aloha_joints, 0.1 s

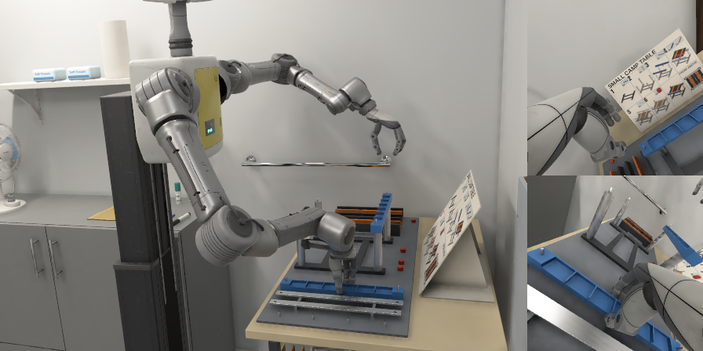R joints 28 35 -63 103 55 -49 -25, 477 -55 30, 0 0 -100, 11 99 0, 25, tips 15 29 134, 25 70 135, 6 70 135, -11 70 131. L joints 53 85 -71 121 48 -46 60, 617 377 328, 1 0 -100, -99 13 -1, 37, tips 14 -24 134, 25 -77 135, 7 -78 136, -11 -78 131. Torso joints 905. Base. Camera 578 -1435 687, -21 95 -23, 98 20 -6
[0.929, 1.489, -1.236, 2.110, 0.834, -0.804, 1.050, 0.36, 0.014, -0.024, 0.134, 0.025, -0.077, 0.135, 0.007, -0.078, 0.136, -0.011, -0.078, 0.131, 0.482, 0.617, -1.096, 1.799, 0.955, -0.855, -0.434, 0.24, 0.015, 0.029, 0.134, 0.025, 0.070, 0.135, 0.006, 0.070, 0.135, -0.011, 0.070, 0.131, 0.905, 0.000, 0.000, 0.000]

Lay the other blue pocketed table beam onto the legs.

[0.928, 1.490, -1.235, 2.111, 0.833, -0.804, 1.051, 0.36, 0.014, -0.024, 0.134, 0.025, -0.078, 0.136, 0.007, -0.077, 0.135, -0.011, -0.078, 0.131, 0.489, 0.635, -1.084, 1.843, 0.962, -0.874, -0.412, 0.10, 0.015, 0.054, 0.126, 0.023, 0.058, 0.132, 0.006, 0.063, 0.132, -0.011, 0.066, 0.131, 0.905, 0.000, 0.000, 0.000]
